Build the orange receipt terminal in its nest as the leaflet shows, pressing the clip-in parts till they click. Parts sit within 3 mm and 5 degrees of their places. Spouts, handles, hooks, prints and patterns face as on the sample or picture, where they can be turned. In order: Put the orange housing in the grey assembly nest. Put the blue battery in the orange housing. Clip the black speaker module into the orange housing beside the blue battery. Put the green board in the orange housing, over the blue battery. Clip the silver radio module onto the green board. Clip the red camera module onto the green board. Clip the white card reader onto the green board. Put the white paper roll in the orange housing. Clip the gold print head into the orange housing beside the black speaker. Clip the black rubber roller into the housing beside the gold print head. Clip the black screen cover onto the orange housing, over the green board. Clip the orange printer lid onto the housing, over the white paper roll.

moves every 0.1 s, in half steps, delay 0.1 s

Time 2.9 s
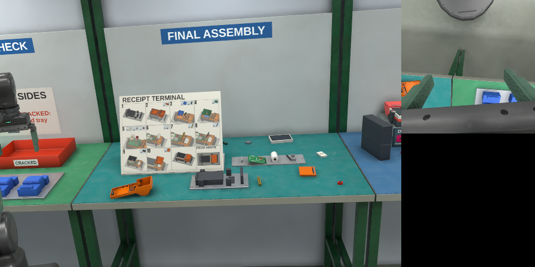C521 R336632587500600500401500489110e345552498

hold
B501498500
B502494499
B504488498
B505482497
B507476497
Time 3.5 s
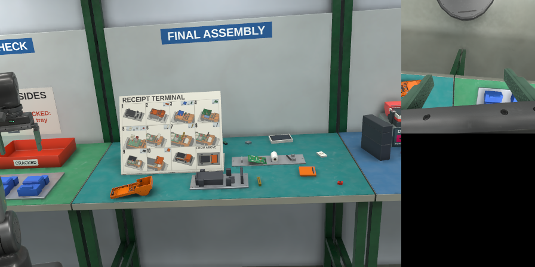C521 R339632588500600500401500489110e347552499

B509471496
B512465495
B513460494
B514455494
B516451493
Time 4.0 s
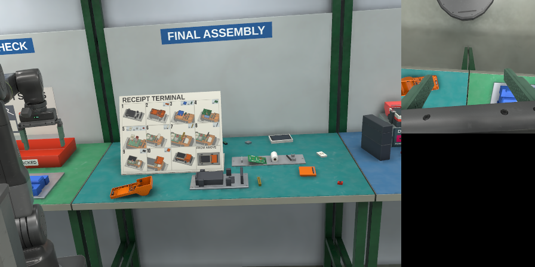C521 R358632596500600500400500491110e364552505

B517447492
B518443491
B519439491
B520436491
B521434491
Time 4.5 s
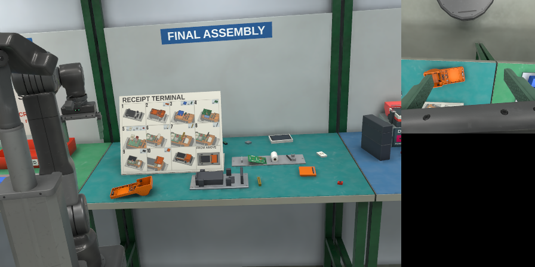C521 R391632608500600500400500494110e392552517

B522432490
B522430490
B522429490
B522429490
B522429490
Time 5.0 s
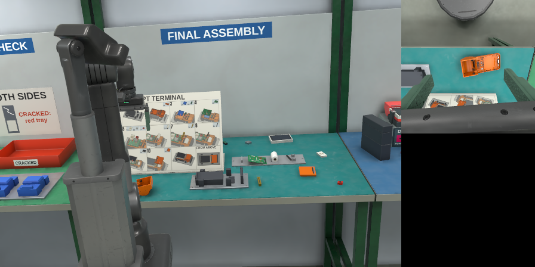C521 R431632621500600500400500498110e429552530

B522430490
B522431490
B522432490
B521434490
B520436491
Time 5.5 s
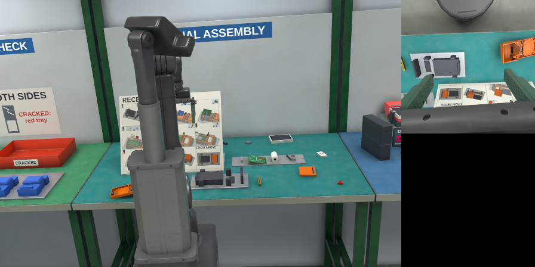C521 R472632633500600500400500502110e466552543

B519439491
B518443492
B516447492
B515451493
B514456494
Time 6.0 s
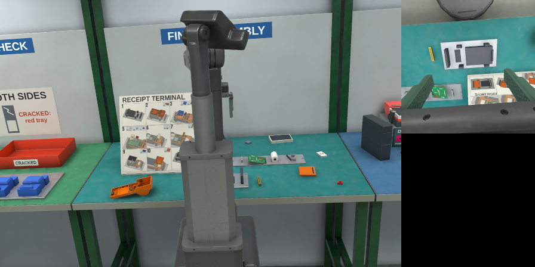C521 R506632642500600500400500505110e498552552

B513461494
B511466495
B509471496
B508477497
B506482497
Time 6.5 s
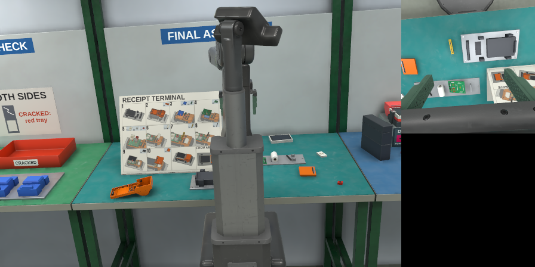C521 R527632647500600500400500507110e519552557

B504488498
hold
hold
hold
hold
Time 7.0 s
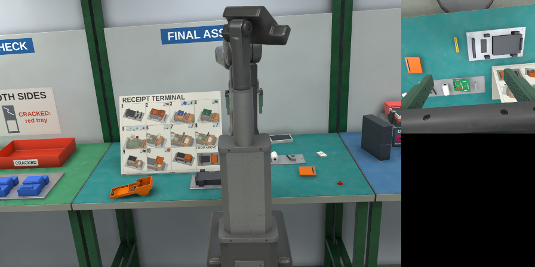C521 R532632648500600500400500507110e525552559

hold
R490504499500504500482
R473510500500510500500
R449518499500518497500
R429526497501524496500
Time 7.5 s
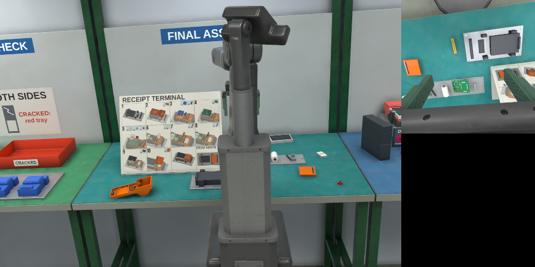C521 R528634648500600500401500512108e525552559

R412530495501530496500
R404534495501534499500
R399536497501536499500
R399536497503536497500
R398536495503536497500
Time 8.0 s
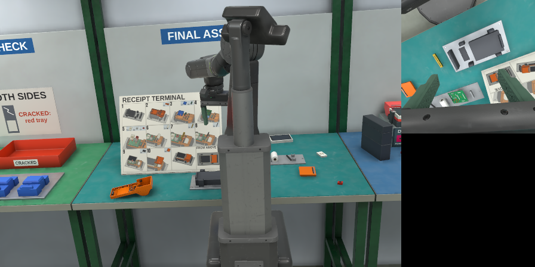C521 R503642647505600500409504541092e525551563

R398536495501536499500
R398536498501536499500
R399536497503536497500
R399536497504536498500
R398536495504536498500
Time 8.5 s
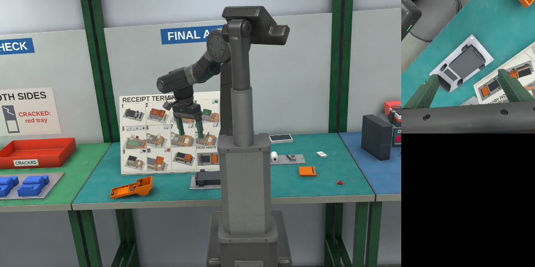C521 R476652646509600500427506568092e516552574

R399536497504536498500
R399536497504536498500
R399536497504536498500
R399536497504534498500
R402536496506534497500
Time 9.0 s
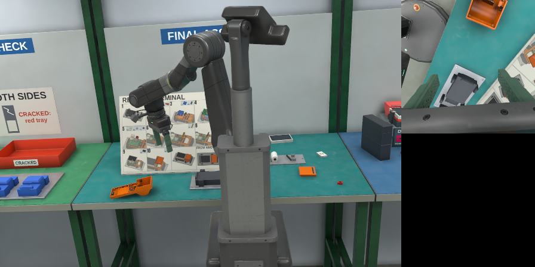C521 R449662644512599501454505589092e498556585

R402536496506536497500
R404536495504536498500
R408536496504532498500
R423540497504526498500
R442546498504522498500
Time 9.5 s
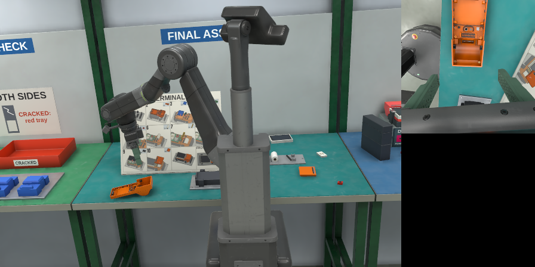C521 R423672644516599501484502599092e477565592

R462552497503514500500
R477556498501508501500
R490548499
R499534499500502500500
R501516499
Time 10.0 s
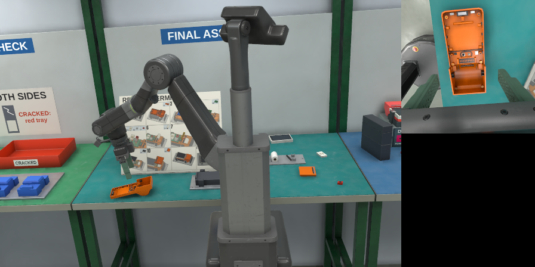C521 R415685643517599501493500600092e465574595

hold
hold
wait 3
R504496498
hold
hold
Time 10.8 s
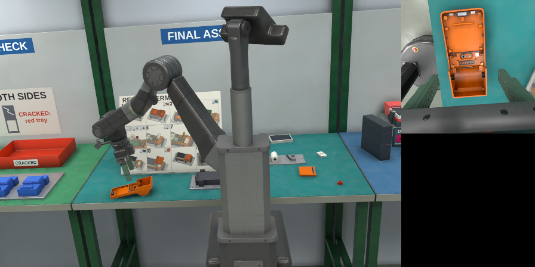C521 R415687643517599501494500600092e464574596

hold
R501508499
R501520499
R500536497
R500546497501500501500
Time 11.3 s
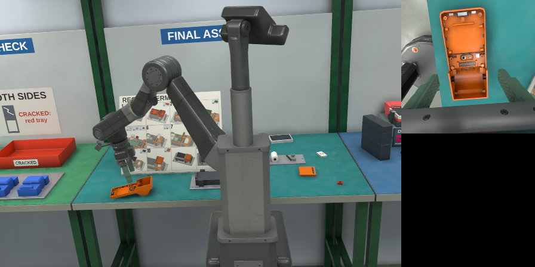C521 R415690643517599501494500600092e463575596

R501544499
R503534497
R501528499
R501526499
R501522499
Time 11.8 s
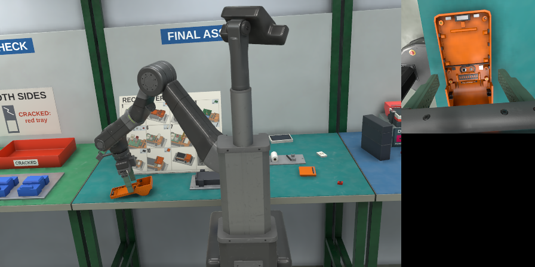C521 R415700643516599501494500600092e459579598

R501518499
R503510500
R503502500
hold
R501498499500500500477
hold
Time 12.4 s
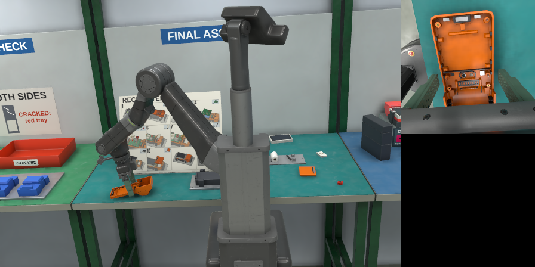C521 R415703643516599501494500600092e457581599

hold
hold
hold
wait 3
R501486499
R503470500
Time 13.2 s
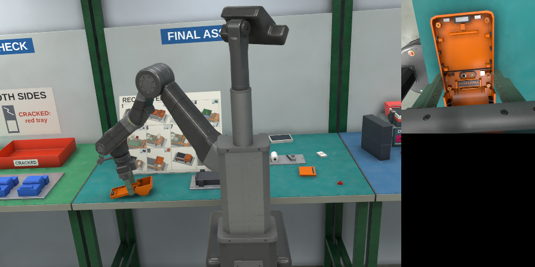C521 R415703642516599501494500600075e457581599

R506446500
R513432501
R540432504500502503500
R574444509499504504500
R598466512500504506500
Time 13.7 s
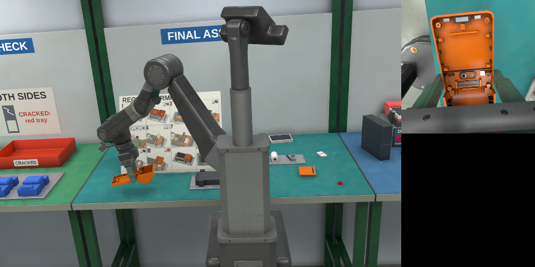C521 R421689643515599501495500600075e465574596

R607486512500504506500
R609496512500504506500
R611496513500504503500
R611496513500504503500
R609496512500504506500
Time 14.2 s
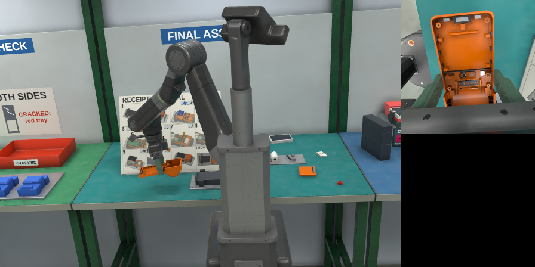C521 R449685647510600500498500600075e484563595

R611494510500504506500
R612494511500506506500
R609496512500506506500
R609496512500504503500
R608496513500504503500
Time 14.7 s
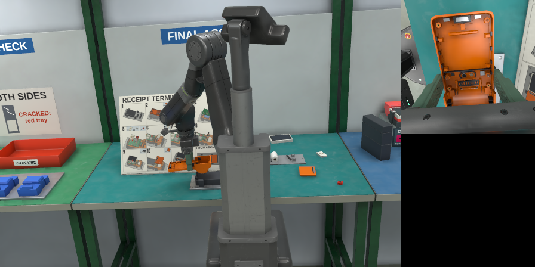C521 R478684650504600500503500600075e500558594

R605498513500504506500
R592504509502504504500
R575512507500504503500
R547520505
R524524503
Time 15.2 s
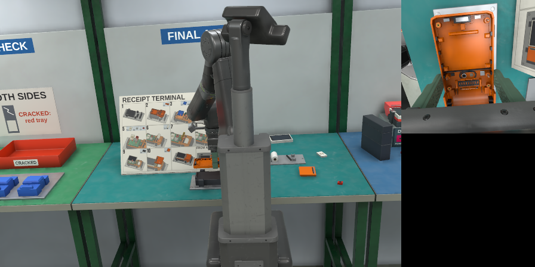C521 R502686653499600500507500600075e511556594

hold
R501504499
hold
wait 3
R500500500
hold
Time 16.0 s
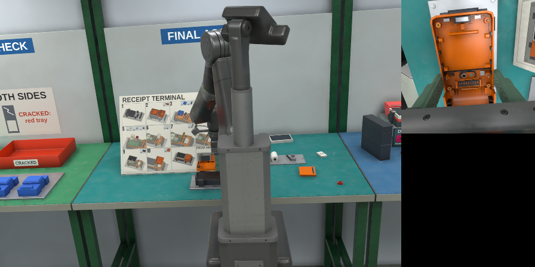C521 R504689653500600500507500600075e510557597

hold
hold
R500506500
R501514499
R501524499
R501530499
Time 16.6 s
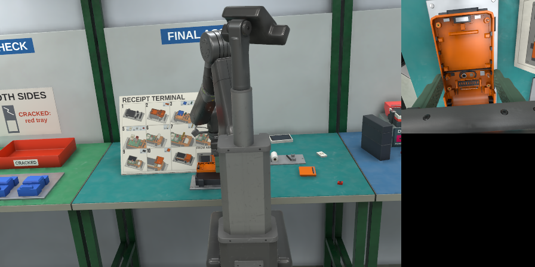C521 R504691653500600500507500600075e510557599

R501532499
R501526499
R501520499
R501514499
R501508499
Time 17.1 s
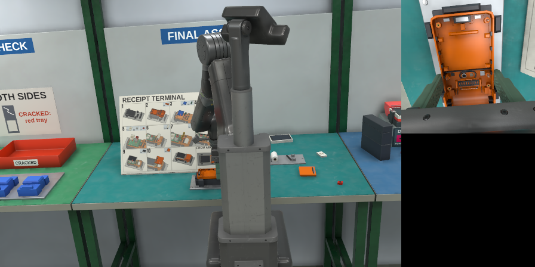C521 R504698653500600500507500600075e507560605

hold
hold
R500500500500500500510
R500500500500500500509
hold
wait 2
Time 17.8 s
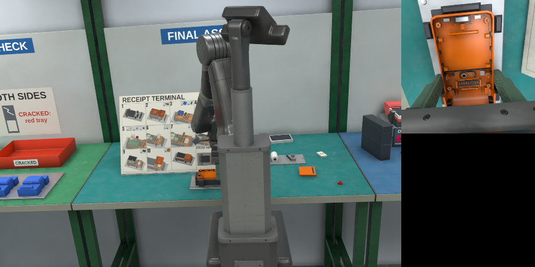C521 R504699654500600500507500600086e507561606

hold
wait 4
R501488499
R501474499
R501454499
R501442499
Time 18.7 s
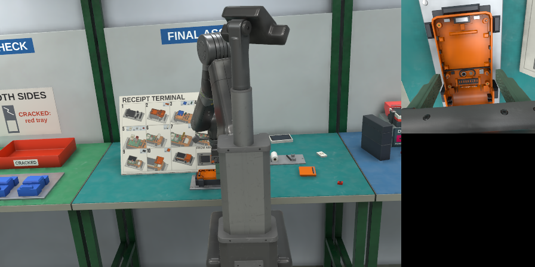C521 R504696654500600500507500600084e508559604

R500448497
R500464497
R500482500
hold
R501500499
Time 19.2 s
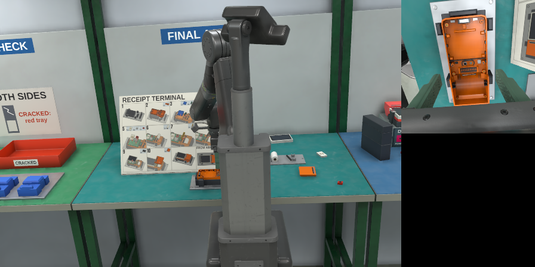C521 R504685653500600500507500600084e512556595

hold
hold
hold
B501497500
B503489500
B507476501
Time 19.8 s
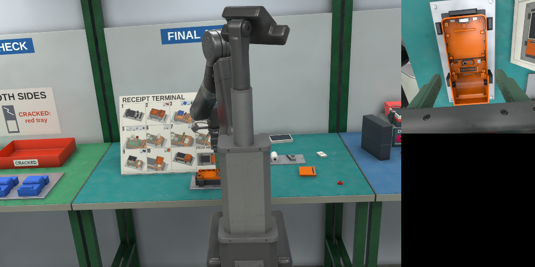C521 R504685654500600500507500600084e512556595

B511463501
B514453502
B516446502
B517441502
B518438502
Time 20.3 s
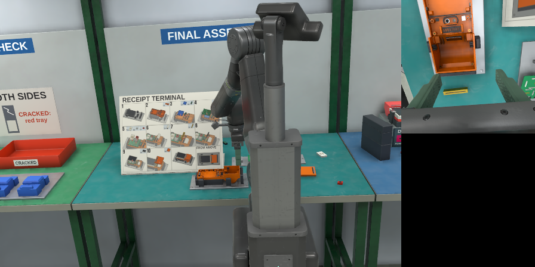C521 R527685658500600500506500600084e532556599

B518439502
B517443502
B515450501
B512459501
B509469501
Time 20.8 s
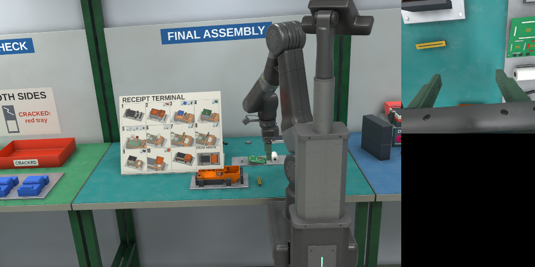C521 R558685665500600500506500600084e564556606

B505481501
hold
hold
hold
hold
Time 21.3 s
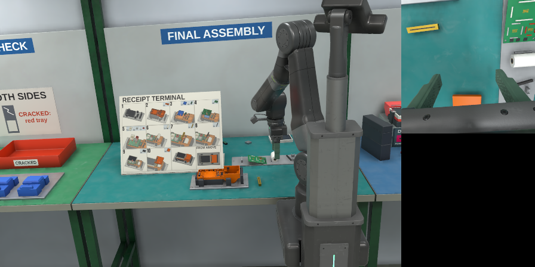C521 R564685667500600500505500600084e573556608

hold
R495502512502500504500
R485504527503502508500
R474508555503504517500
R463510578504506523500
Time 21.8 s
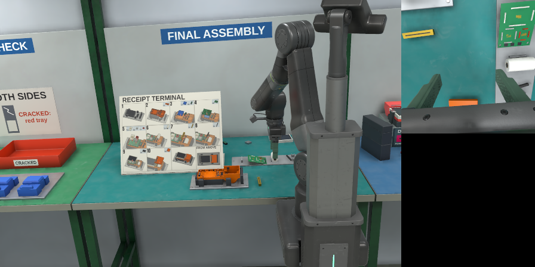C521 R562686671496600501506499600084e572556610

R455512595505506527500
R450512601507506531500
R449512605508508532500
R449512605507508534500
R447512604505506532500
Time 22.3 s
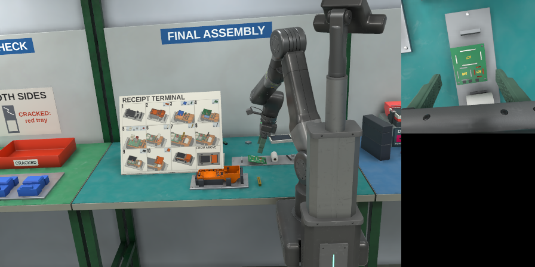C521 R549690697470595507513497599084e570564628

R449512602505506532500
R447510601505508532500
R444510601505508532500
R438510598505506532500
R434508594504504531500
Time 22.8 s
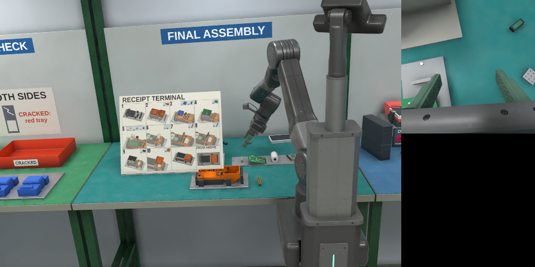C521 R534693725445582514520498598084e570577648

R425508586505504530500
R418508579504506528500
R409508571504506525500
R403506563504504523500
R397506552504504520500
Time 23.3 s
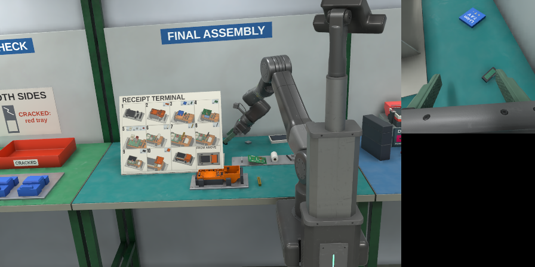C521 R513696747427566518525500597084e565594664

R393506542505502518500
R389506534505502515500
R389506531505504513500
R396504526503504511500
R407504523503502511500
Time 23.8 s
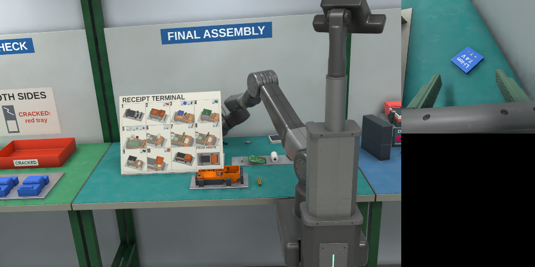C521 R485698758419555522527500596084e553610670

R434508515503500508500
R461510507
R485504502500502503500
hold
hold
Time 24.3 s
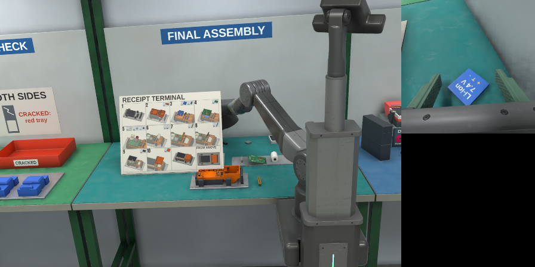C521 R472700762417550524528501596084e546619672

hold
hold
hold
R503496494
hold
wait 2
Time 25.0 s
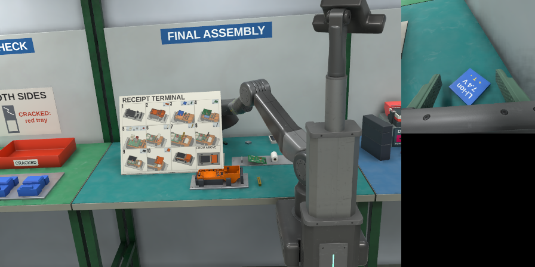C521 R472700761417550524528501596084e546619672

R500508500501500501500
R499516501503500500500
R500520500
R500514497
R503508497
R501502499
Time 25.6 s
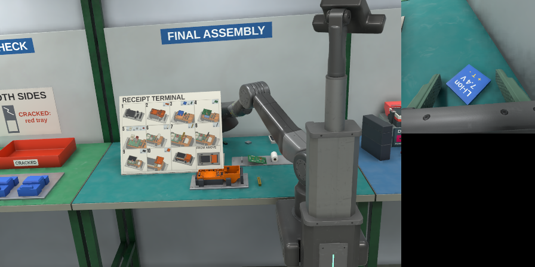C521 R472704762417550524528500596084e545622673

hold
R501498499500500500482
hold
hold
hold
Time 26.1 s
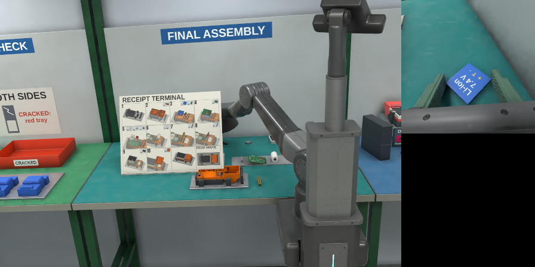C521 R472705762417550524528500596070e545622673

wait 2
R506486497
R512474492500498500500
R531464485500496500500
R550464478500494500500
R571476468500490500500
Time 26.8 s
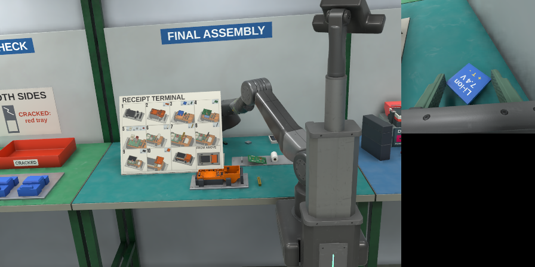C521 R476700760417550523526500597070e547618672

R583490460500488500500
R590496458499488499500
R590496458499486499500
R592498457501486499500
R592500457500486500500
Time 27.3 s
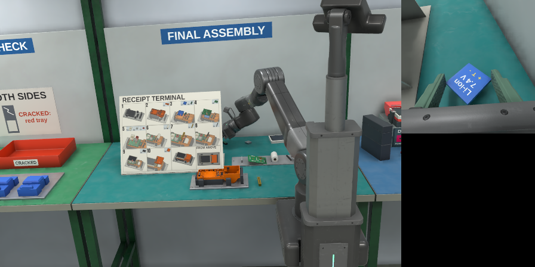C521 R498698750415551514516500599070e560607671

R593498456499486499500
R595498457500486500500
R592498457500488500500
R592498457499488501500
R592498457499486501500
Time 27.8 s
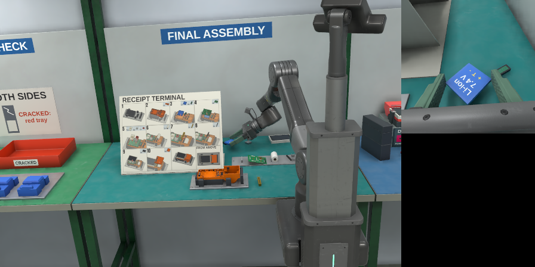C521 R523698739414551504505500600070e573601670

R589500460500486500500
R577502465500488500500
R564506469499492501500
R550518476499494501500
R539528482501494501500
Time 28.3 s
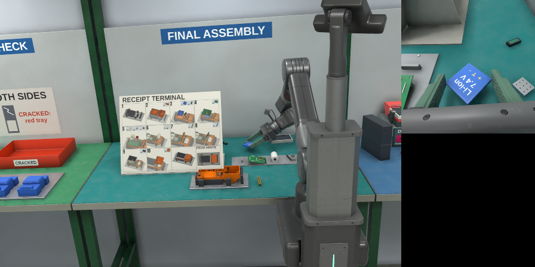C521 R543699730413550495495500600070e585599669

R521528489
R508522494
R500512497
hold
hold
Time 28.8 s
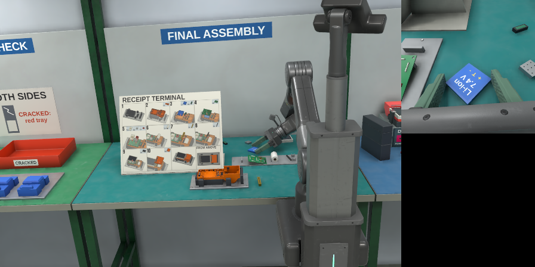C521 R547705728413549494493499600070e589603672

hold
hold
hold
R499498499
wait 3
R500498500500500500510
R500498500500500500508
R500500497
hold
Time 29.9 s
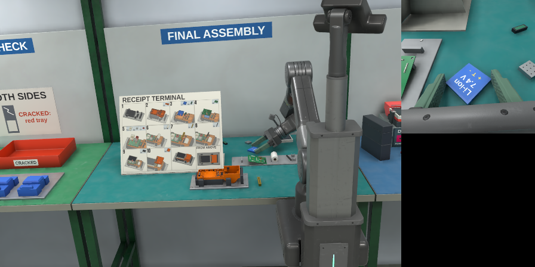C521 R547705728413550494493500600078e588603672

hold
hold
R500496500500502497500
R500494500497504494500
R499488499497508489500
R499482499494512483500
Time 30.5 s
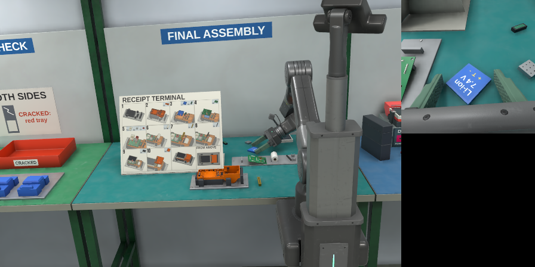C521 R547704728414551494494501600078e588602671

R499482499491516475500
R500488500486518468500
R499494499483518465500
R501496499483520465500
R501500499483522465484
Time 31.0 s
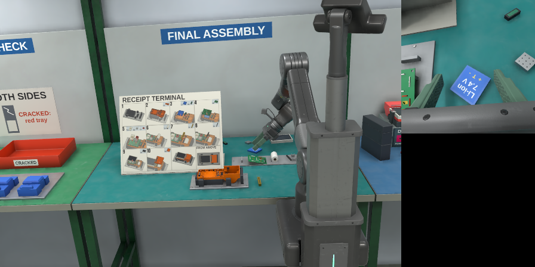C521 R547701728428570499510511599078e582592664

R501500499485522464500
R503500497486522462500
R503498497487524464500
R503500497489524465500
R504500498490524464500
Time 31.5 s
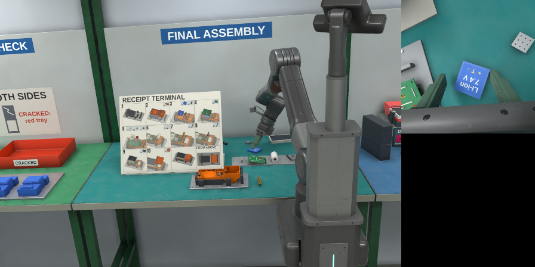C521 R547701728455589500535517592062e572586658

R504500498492526465500
R504500498493526463500
R504500498494526465500
R504498498497524468500
R504498498499518475500
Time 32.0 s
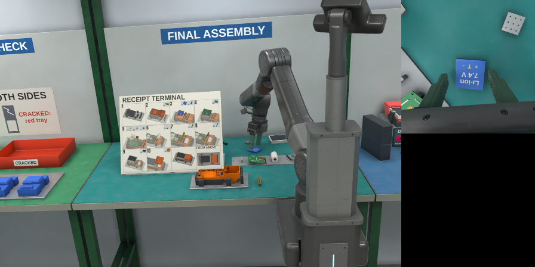C521 R548702728486599500559509580062e562586656

R503498497499512483500
R503498497500508492500
hold
hold
R501498499500500500500
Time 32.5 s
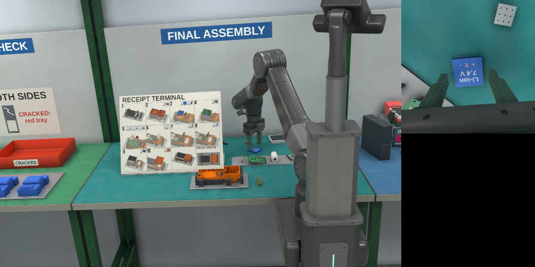C521 R549702728500600500568500573062e558587655

hold
R501504499
R500512497
R500516497
R501518499
R501514499
hold
